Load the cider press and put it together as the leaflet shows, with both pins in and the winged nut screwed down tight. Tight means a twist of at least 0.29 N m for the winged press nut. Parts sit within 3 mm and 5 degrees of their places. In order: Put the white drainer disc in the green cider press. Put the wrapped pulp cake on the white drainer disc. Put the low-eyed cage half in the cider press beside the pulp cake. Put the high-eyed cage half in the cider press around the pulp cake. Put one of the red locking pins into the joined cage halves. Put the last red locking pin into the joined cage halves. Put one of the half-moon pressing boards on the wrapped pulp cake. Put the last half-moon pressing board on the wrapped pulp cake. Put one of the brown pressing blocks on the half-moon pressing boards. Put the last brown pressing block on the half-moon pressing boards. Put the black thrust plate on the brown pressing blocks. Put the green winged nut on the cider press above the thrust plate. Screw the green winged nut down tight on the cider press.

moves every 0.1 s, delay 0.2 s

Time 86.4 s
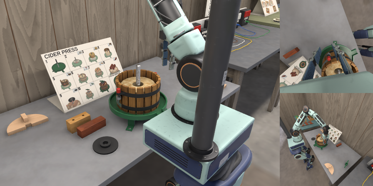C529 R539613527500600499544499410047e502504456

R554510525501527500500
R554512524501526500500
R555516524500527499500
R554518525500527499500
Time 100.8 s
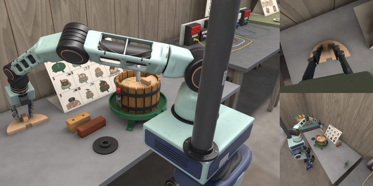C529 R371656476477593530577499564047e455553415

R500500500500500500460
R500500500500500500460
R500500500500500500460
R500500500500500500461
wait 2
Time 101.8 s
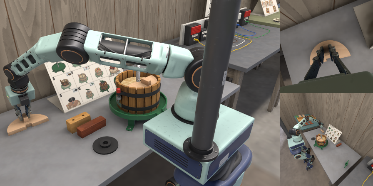C529 R371656476477593530577499564020e455553415

R508472502e505477494
R521464506e510462492
R534460510499499500500e517450493
R544459513e522446497
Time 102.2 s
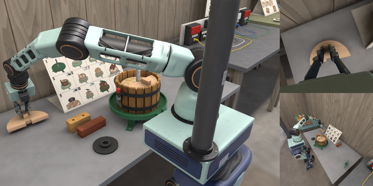C529 R374648477477593530577499564020e458542413

R550462514500499499500e526447501
R551465514
R552466515500499499500
R553466515
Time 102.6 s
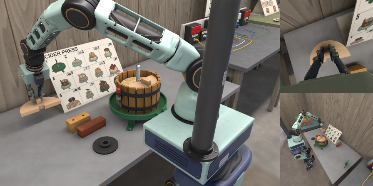C529 R391633482475592529576500565020e466524412

R554466516500499499500
R554467516
R554469516
R554469517499499499500
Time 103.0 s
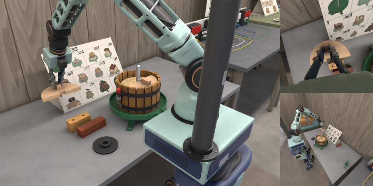C529 R414618488475592529575500566020e482504415

R555468517
R555469517500499499500e541477501
R554471516
R555472517500499499500
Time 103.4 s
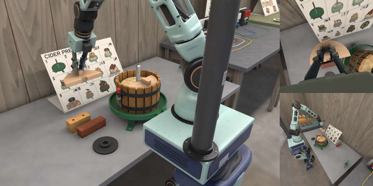C529 R437605494474593528574500568020e501490418

R558473518
R558475518500499499500
R556481517
R553489517
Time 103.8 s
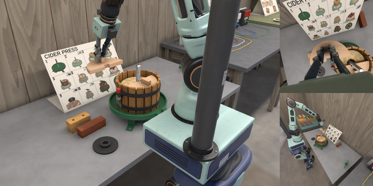C529 R462593501474593527573500569020e521482418

R545502514500500499500
R533517511500499499500
R519529507
R510538504
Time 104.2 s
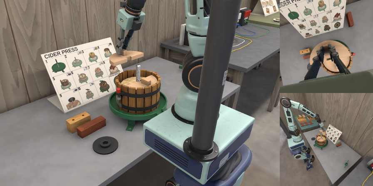C529 R484588507474593527572500570020e535480419

R505536502
R502525500
R501512500
R500505499
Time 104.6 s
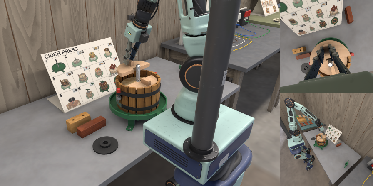C529 R490603509474593527571500570020e525482424

hold
hold
R500500500
hold
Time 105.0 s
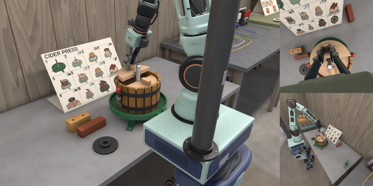C529 R490606508474593527571500570020e523483426

hold
R500499500
hold
R501500499
R502501498
R503502497
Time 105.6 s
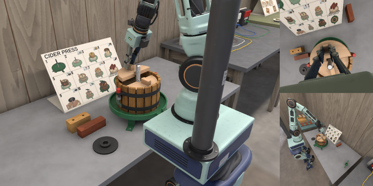C529 R490606509474593527571500570020e523483426

R503502496500501500500
R503503497
R502504499
R500505500
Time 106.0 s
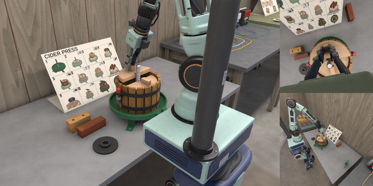C529 R491607507474593527572500570020e524483426

R500505500
R500503500
hold
R500500500
